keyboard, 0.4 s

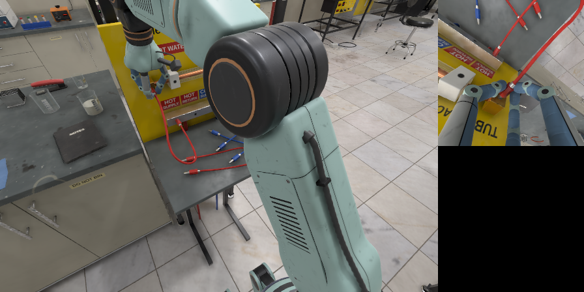R -195 301 504, -10 98 15, -80 1 -60, 10, tips 0 -17 147, 10 8 144, -1 9 142. Base. Head -31 46. Camera 1463, 0 72 69, 100 0 0

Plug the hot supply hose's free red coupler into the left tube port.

> a5 w7 l1 z19 thumb 0 5 -5 index -5 -3 -7 middle 4 -3 -7
